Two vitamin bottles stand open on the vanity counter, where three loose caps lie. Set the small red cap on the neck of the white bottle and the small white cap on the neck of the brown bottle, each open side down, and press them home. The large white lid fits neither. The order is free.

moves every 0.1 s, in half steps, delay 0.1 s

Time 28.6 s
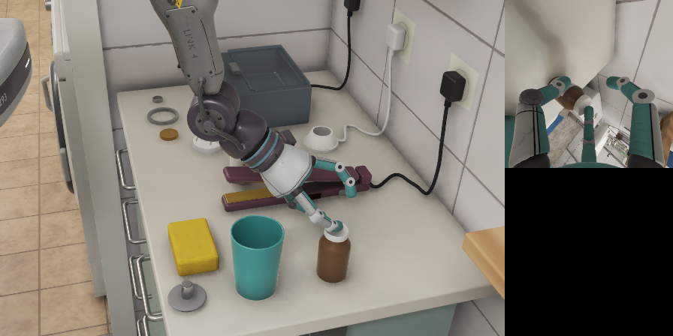C535 R531643432575566493554433449054t500466623i529517623m470517622e469552437

hold
Rm499500503
hold
R499516508m498501503
R499508506
R498496504509506505500m497502503
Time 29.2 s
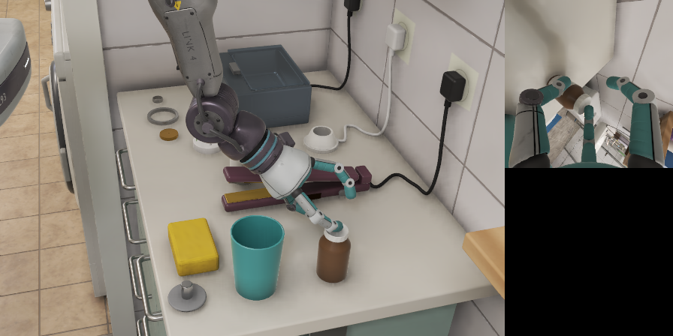C535 R531643432575566493554432451053t500466623i529517623m472516622e469552437

R500482504512510503500
R502476498516514500500m496502502
R500478486522522498500m499500499
R499486476524526497500m501499498
R499494470524528497500
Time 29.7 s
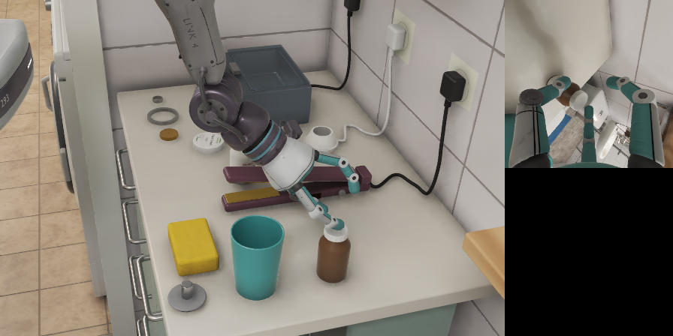C535 R531639430574567492549439438055t500466623i529517623m469518625e468548436

R501502470524528497500
R501508476524526495500
R502514484526526495500
R505520489528526495500
R503518494522520498500
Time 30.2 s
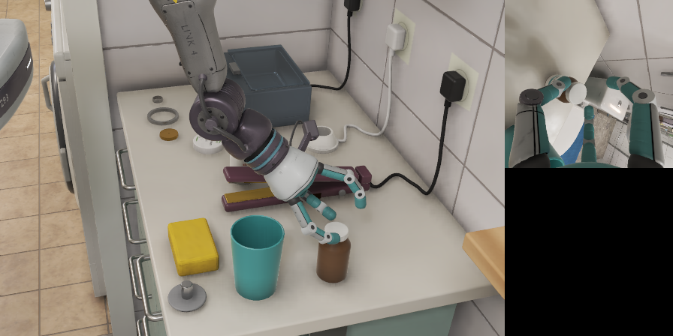C535 R532640424573567489529455416054t500466623i529517623m471517623e468549433

hold
R498500498502502500500
hold
hold
R498500498t500512500i491495500m510494500
Rt500504499i496498499m504498499
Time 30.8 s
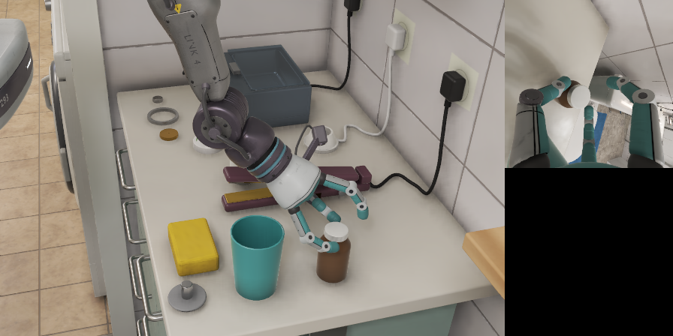C535 R532643424573567489520463409054t500466623i529517623m471517623e468552433

Rt500504500i497498500m503498500
Rt500505500i496498500m504497500
R498498498t500505500m504498500
Rt500505500i496498500
Rt500502499
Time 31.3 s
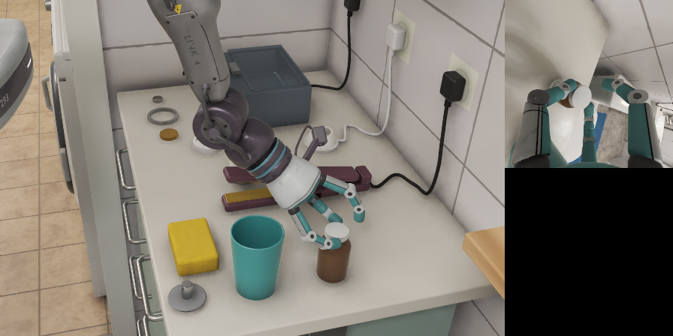C535 R532643424573567489520463409038t500475624i522513623m477513623e468552433

Rt500506498i495497498m507496498
Rt500509496i491495496m511493495
Rt500510496i491495496m513493495
R498496498t500511497i492496497m513493495
R498492498t500510497
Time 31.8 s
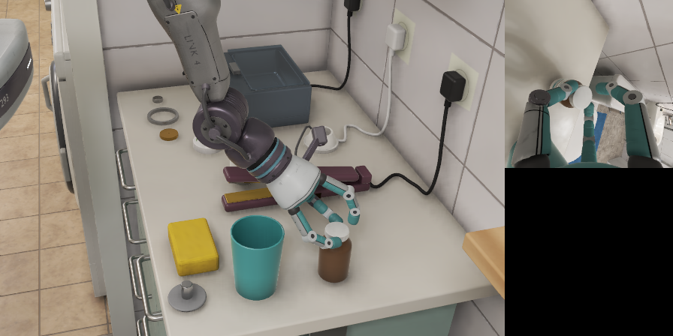C535 R532643424573567489520463409029t500477623i514508620m478513623e468552433

R498490498
hold
Rt500509497i501501501m512494496
Ri502501501m511494496
Rt500508497i503502501m510495497
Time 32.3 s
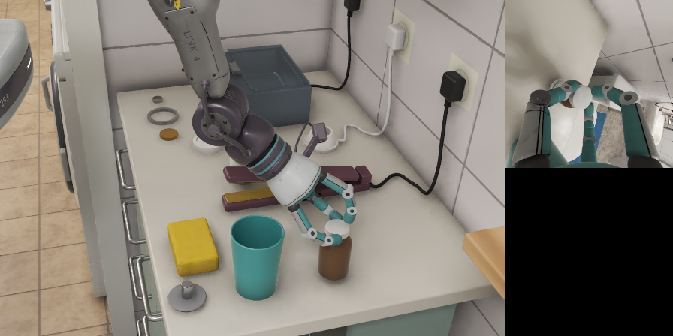C535 R532641424573567489520463409026t500477623i510506619m478513623e468551433

hold
R498500498t500507498i502501501m509495497
R498504498t500508497m511494496
R498506498i499499500m512494496
R498508498m512494496
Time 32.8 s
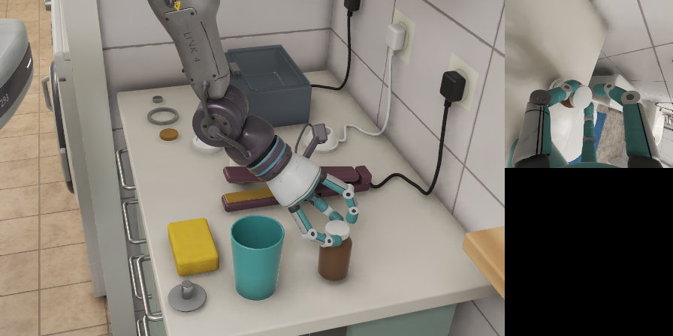C535 R532642424573567489520463409029t500477623i513507620m478513623e468551433

Rm511494496
hold
Ri501500500m510495496
hold
Rt500507498m509496497
Rt500504499m505498499
Rt500500499i499500500m500500501
R498502498t500498500i501501500m498501500
